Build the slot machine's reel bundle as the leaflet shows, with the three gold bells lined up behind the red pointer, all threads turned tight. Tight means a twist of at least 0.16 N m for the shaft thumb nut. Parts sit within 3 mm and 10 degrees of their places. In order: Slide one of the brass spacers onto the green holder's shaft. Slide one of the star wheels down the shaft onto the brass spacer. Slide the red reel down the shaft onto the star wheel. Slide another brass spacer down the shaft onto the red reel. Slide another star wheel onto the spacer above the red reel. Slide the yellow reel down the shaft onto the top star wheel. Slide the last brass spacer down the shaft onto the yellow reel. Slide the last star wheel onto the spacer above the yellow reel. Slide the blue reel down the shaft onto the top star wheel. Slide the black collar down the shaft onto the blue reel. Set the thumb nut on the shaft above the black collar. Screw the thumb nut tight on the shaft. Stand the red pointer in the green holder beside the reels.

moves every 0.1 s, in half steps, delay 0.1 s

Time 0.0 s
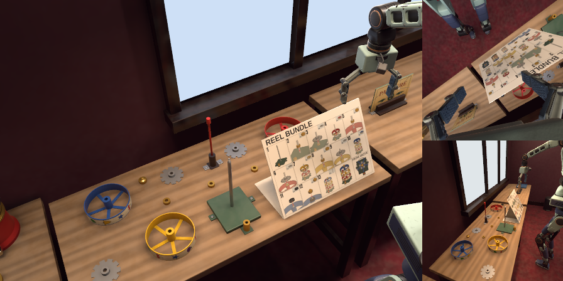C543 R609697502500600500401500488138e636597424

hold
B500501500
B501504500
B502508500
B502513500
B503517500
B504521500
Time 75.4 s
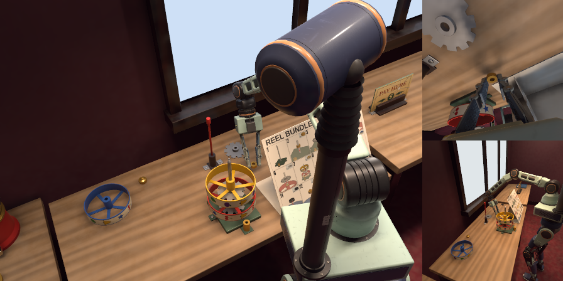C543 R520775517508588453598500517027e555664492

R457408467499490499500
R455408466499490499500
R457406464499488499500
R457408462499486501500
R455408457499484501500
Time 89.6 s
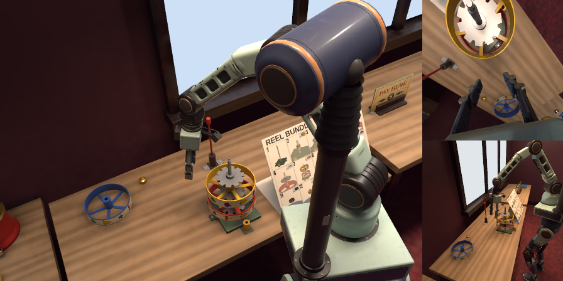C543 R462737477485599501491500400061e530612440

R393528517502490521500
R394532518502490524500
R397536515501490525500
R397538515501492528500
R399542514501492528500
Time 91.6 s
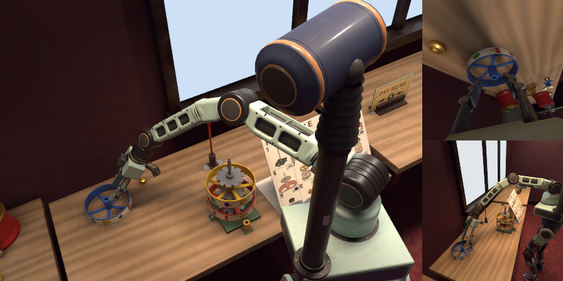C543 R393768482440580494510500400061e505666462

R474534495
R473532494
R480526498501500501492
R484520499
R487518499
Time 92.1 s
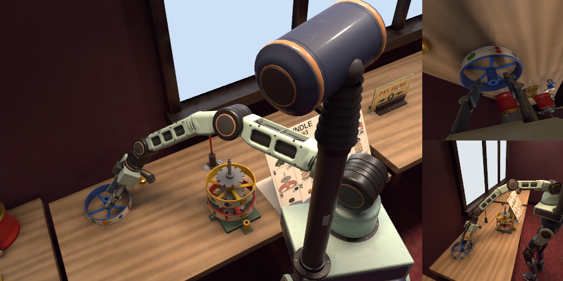C543 R387776481440579493511500401061e501678459

hold
R497502500
hold
R500502500500500500460
R501502499500500500460
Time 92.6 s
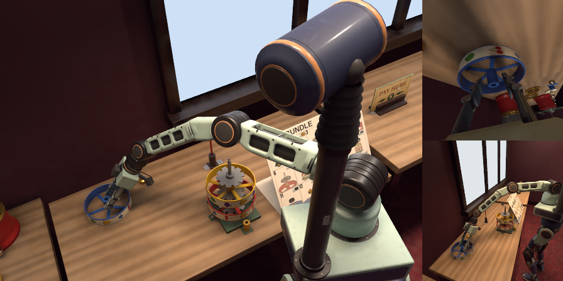C543 R385778481439579494511500401053e500681458

R500500500500500500460
R500498500500500500460
R500500500500500500465
hold
R500498500
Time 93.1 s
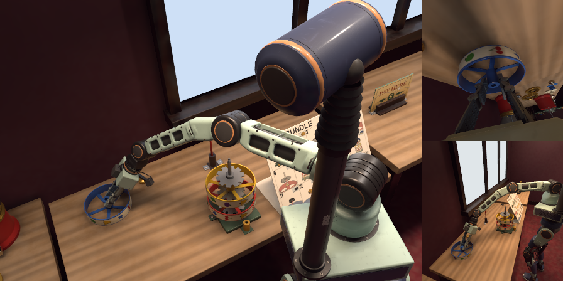C543 R385778481439579494511500401030e500681458

R501482501
R504460504
R520436516500498500500
R540426524500496500500
R555418530500494500500
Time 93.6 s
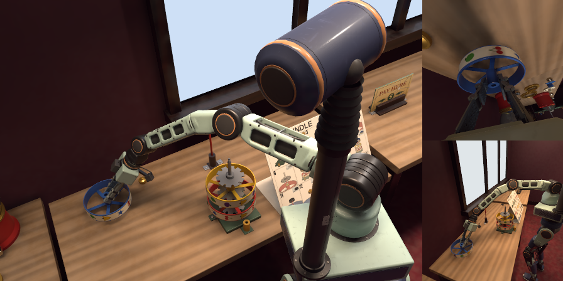C543 R387771482439579494511501401030e502674460

R561416525499494499500
R566416524499492499500
R568418518499492499500
R570420514499490501500
R574422509500490500500e568428512
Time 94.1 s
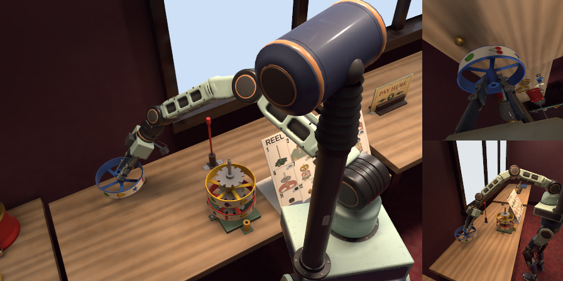C543 R404749489440579490517501401030e518651469

R577426506499490499500e567432505
R579424504499488499500e572436502
R583428499499488499500
R586432496500488500500
R588436492500488500500
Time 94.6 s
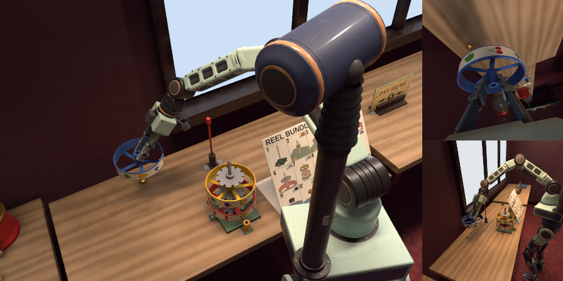C543 R425728491441579485526501403030e538632470

R589440488499488499500
R592446485497488500500
R594452482497490500500
R599458480499490499500
R600462476499490499500
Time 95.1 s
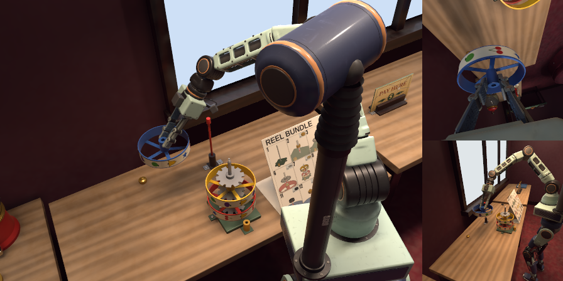C543 R450713487442579479535501406030e560618466

R600468473500492500500
R601476472500492500500
R601486469497492500500
R602494468497492500500
R601504466
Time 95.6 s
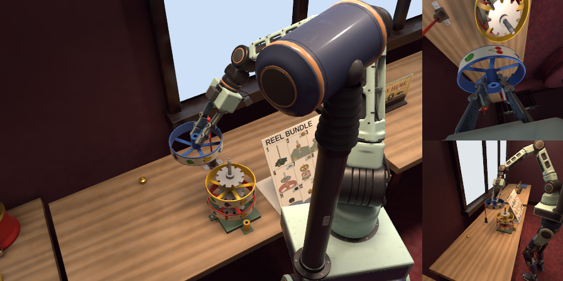C543 R477705480444579476541501409030e579607453

R594512468e535476445
R571518474499498499500
R543520483
R521514492
R511506497
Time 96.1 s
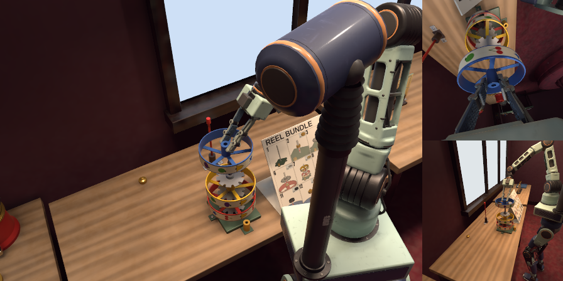C543 R499709473445579474543501410030e588602441

hold
hold
R500500500
hold
R500500500
R500508500
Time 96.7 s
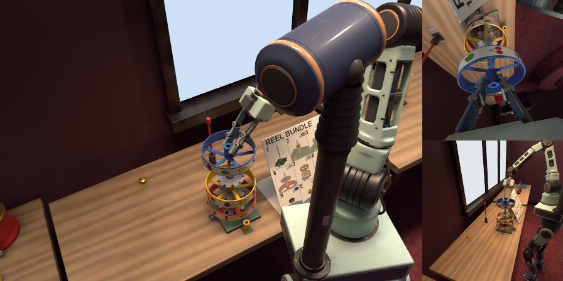C543 R500710472445579474543500410030e589602441

R500516500
R500522500
R500524500
R501526499
R500528500
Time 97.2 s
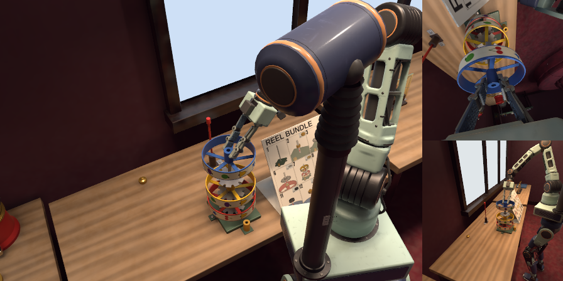C543 R500715472445579474543500410030e590604445

R500536500
R501546501
R501546501
R500540500
R500532500
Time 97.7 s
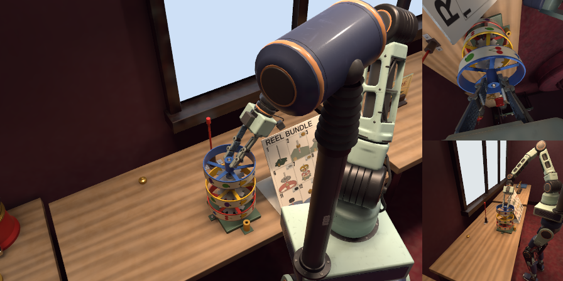C543 R500727472445579473543500410030e591610455

R501522499
R501510501
R500502500
hold
hold
R500500500500500500515
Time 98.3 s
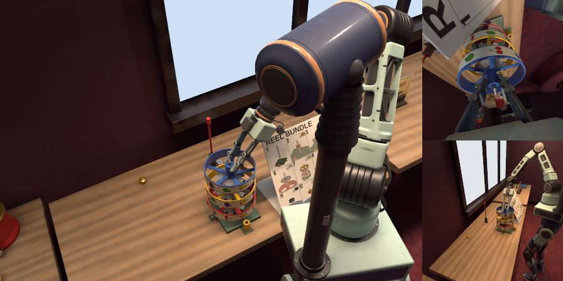C543 R500731472445579474543500410030e591613459

hold
hold
hold
R506492503500500500526
R517474508
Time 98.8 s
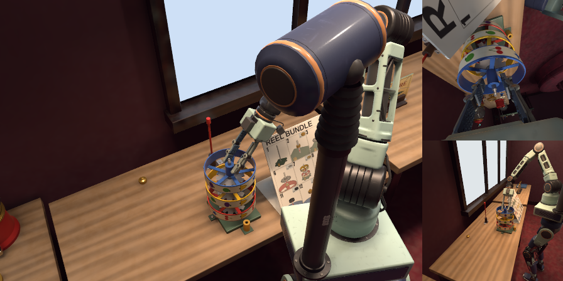C543 R500731472445579474543500410045e591613459

R527458521
R529452536501502499500
R528452554501504496500
R532452574503504494500
R538456585501506493500
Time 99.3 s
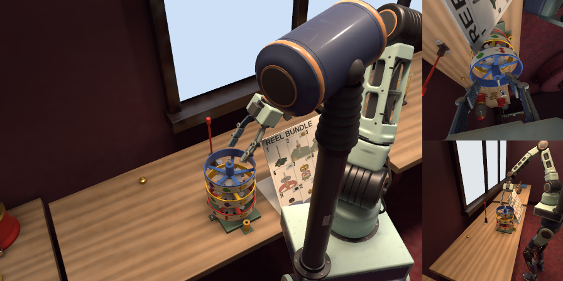C543 R507720480446580475542500409071e593608450

R542462592503508491500
R546472591503508491500
R550480589504508490500
R555488591505508489500
R559496589505510489500
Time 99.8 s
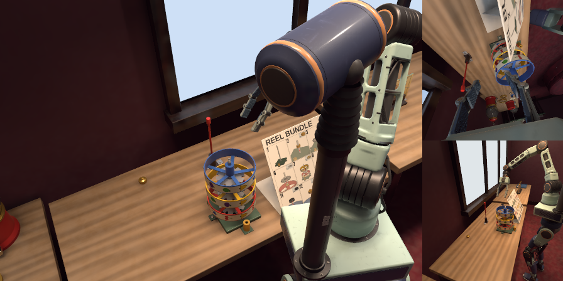C543 R519711505451585481536500407071e593609452

R562506586505512489500
R566514585505512486500
R567520580505512486500
R568526576505514486500
R570534572504514484500
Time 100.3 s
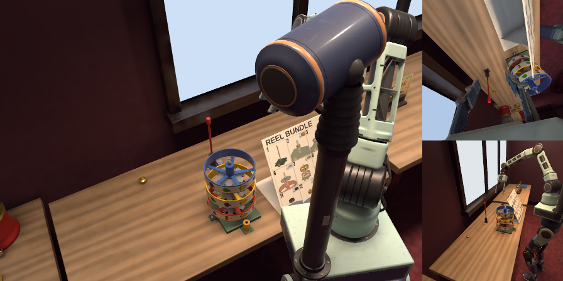C543 R537713528460591489526500403071e593615460

R573540569505514483500
R572546566505512483500
R572550560502514483500
R572554558502514483500
R571558556504512484500
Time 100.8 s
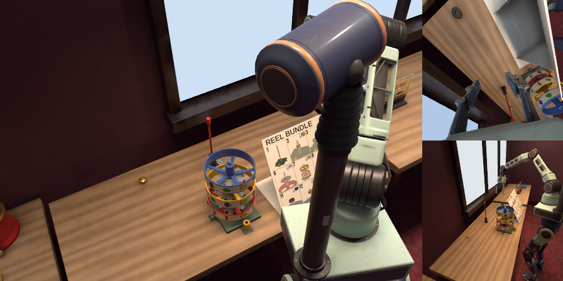C543 R557724547473596495513499401071e594624471

R569562552504512484500
R571568548504512484500
R570570545502510486500
R569572543501510487500
R566574541501510487500
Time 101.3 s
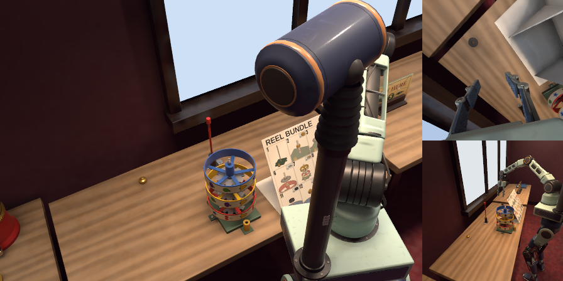C543 R577741561487599499503499400071e594638481

R563578535503508489500
R562580531501508490500
R562582531501508490500
R550574526501506493500
R536560515501504493500
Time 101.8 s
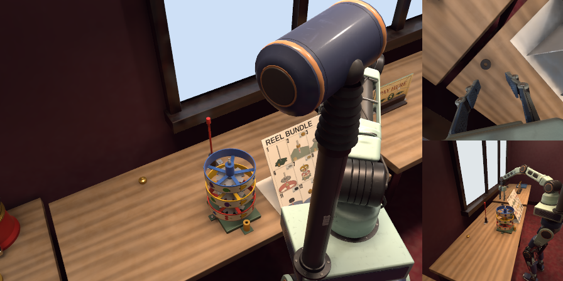C543 R594763570497600499494499400071e594659490

R520540508
R509520505503502497500
R506508503
hold
hold
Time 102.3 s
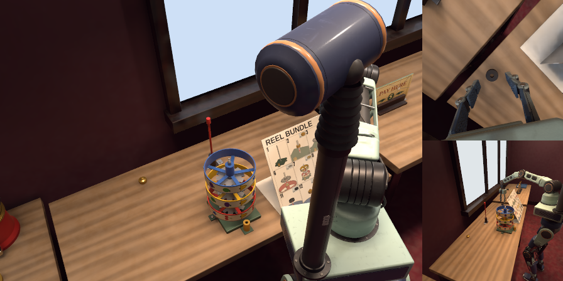C543 R600773573500600500492500400071e595669492

hold
R497514500
R496530502
R497540503
R499538504500500500492
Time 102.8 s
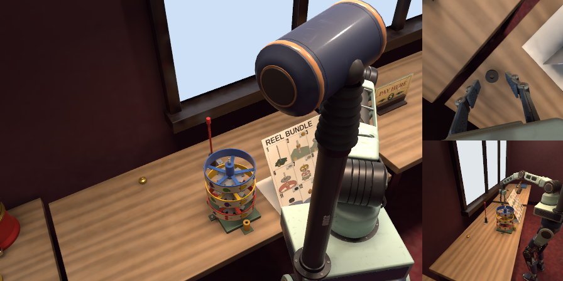C543 R600777573500600500492500400071e594671493

R499536501
R500528500
R500516500
hold
hold
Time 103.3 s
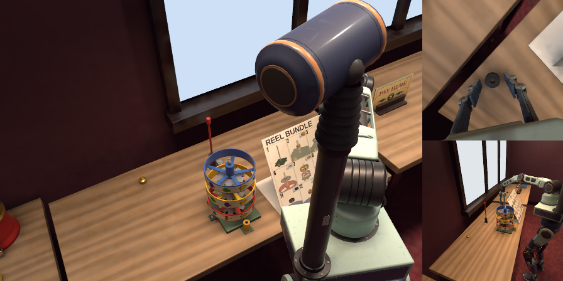C543 R599784573500600500492500400063e593678494

R500498500500500500460
R500500500500500500460
R500500500500500500460
R500500500500500500460
R500500500500500500461
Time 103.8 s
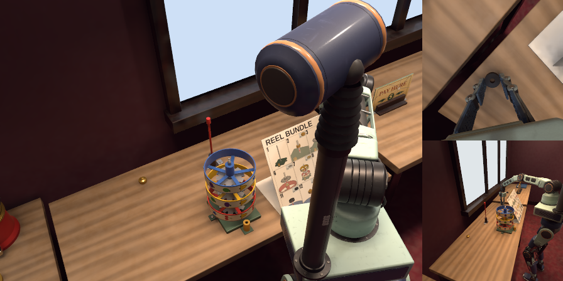C543 R599784573500600500492500400039e593678494

hold
R500496500
R499482499
R493466496
R473456485
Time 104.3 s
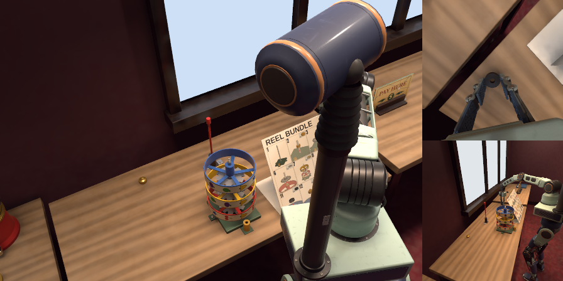C543 R599782573500600500492500400038e593676493

R448450473
R430448466
R420446462
R415448458
R415446458
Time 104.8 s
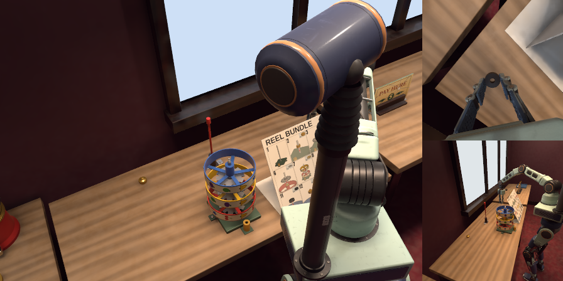C543 R582768565501600500492500400038e589655490

R414448457
R415450458
R417450457
R415450456
R415452456
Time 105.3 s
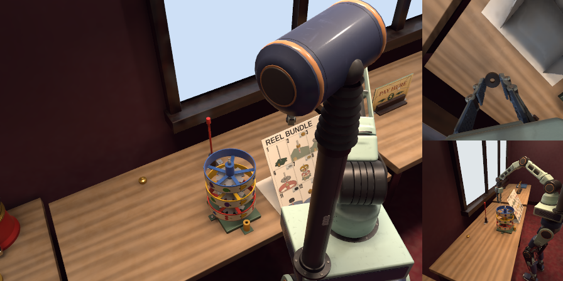C543 R559754553500600500492500400038e578637483

R417452454
R418452450
R421454447
R421454444499498501500
R422454443
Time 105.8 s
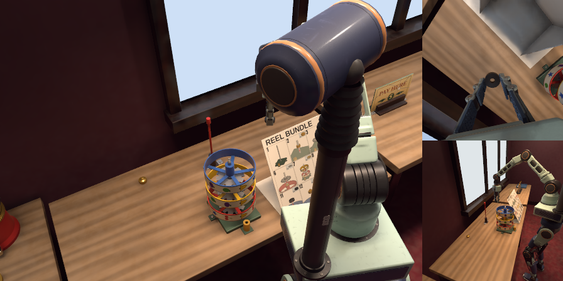C543 R536741539500600500492500400038e568624473

R425456437
R428458434
R433458431
R437458427
R440460421
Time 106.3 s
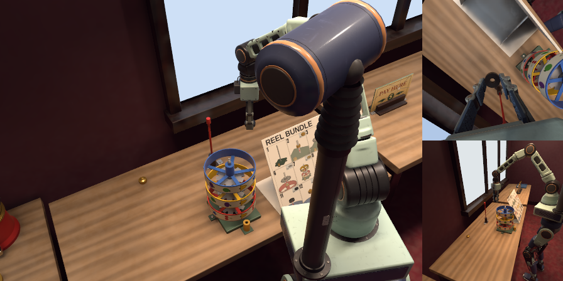C543 R516729521500600500493500400038e560614462

R444464417
R451466412
R458468408
R464470405
R468474400
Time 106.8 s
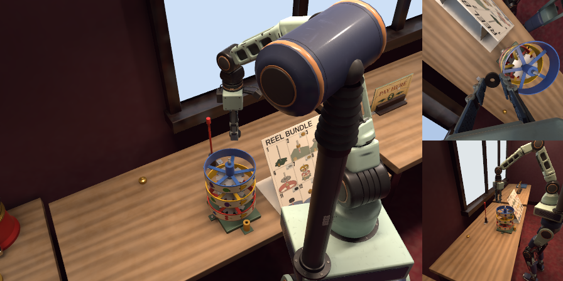C543 R502719497500600500493500400038e557605447

R476478400
R481484404
R488492425
R494500451
R498504473
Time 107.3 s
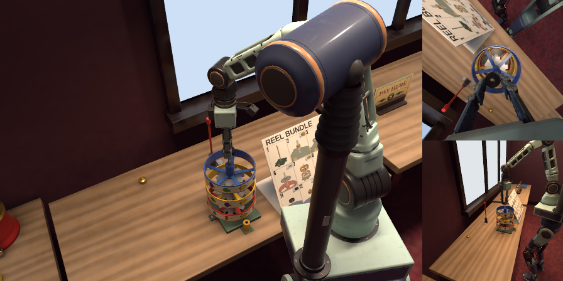C543 R497715473500600500493500400038e558599431

R500502489
hold
hold
hold
R501508501499500499500
R503516503
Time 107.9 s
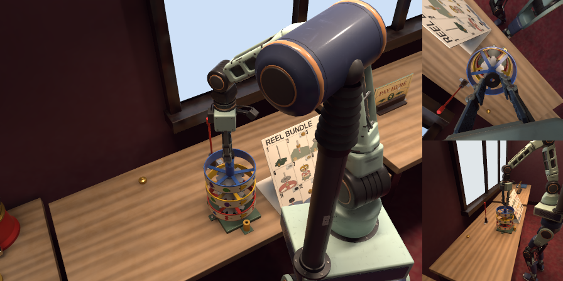C543 R496716471500600500493500400038e558598430

R502520504
R501522501
R500524500501500499500
R500524500
R500522500
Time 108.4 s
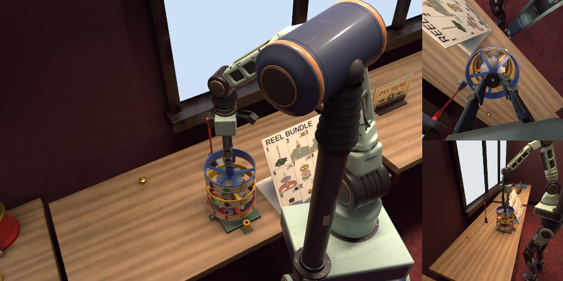C543 R497721471501600499493499400038e556600433

R500520500
R500512500
hold
hold
R500500500500500500516
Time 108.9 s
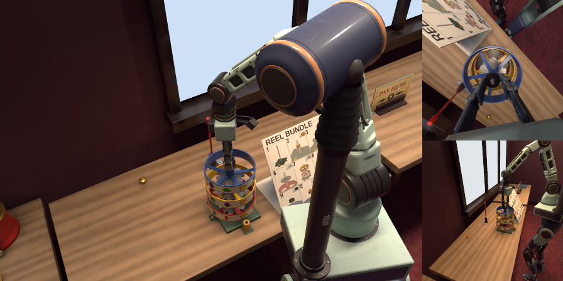C543 R497725471501600500493500400038e555601435

hold
hold
hold
R500490500500500500508
R500472500
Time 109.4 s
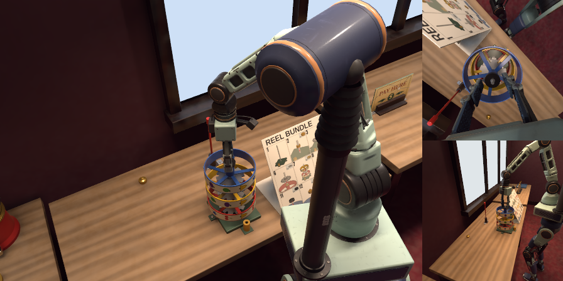C543 R497725471501600500493500400054e555601435

R487466505
R466478509500502503500
R440494517499504504500
R419506522500504506500
R402516528502506507500
